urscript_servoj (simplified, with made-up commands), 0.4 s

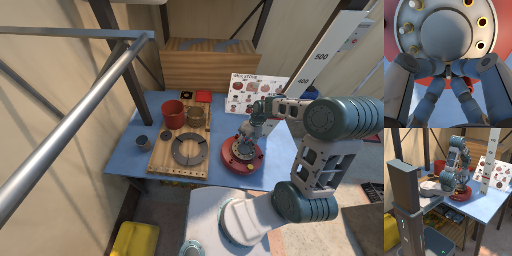R joints 67 -78 21 116 0 43 -28, 468 -86 130, 0 0 -100, 78 63 0, 19, tips 0 -19 158, 19 0 157, 0 19 157, -19 0 157. Torso joints 590. Base. Head 7 53. Camera 14 172 794, 60 7 -79, 12 -99 0
servoj([1.1711, -1.3606, 0.3582, 2.0262, -0.0029, 0.7529, -0.4861])
rq_move(225)
set_thumb([0.000, -0.019, 0.158])
set_index([0.019, 0.000, 0.157])
set_middle([0.000, 0.019, 0.157])
set_ring([-0.019, 0.000, 0.157])
set_torso([0.590])
set_base([0.000, 0.000, 0.0000])
set_head([0.1211, 0.9187])

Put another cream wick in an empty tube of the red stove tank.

servoj([1.1363, -1.3933, 0.2193, 2.0321, -0.0025, 0.8852, -0.4186])
rq_move(227)
set_ring([-0.018, 0.000, 0.157])
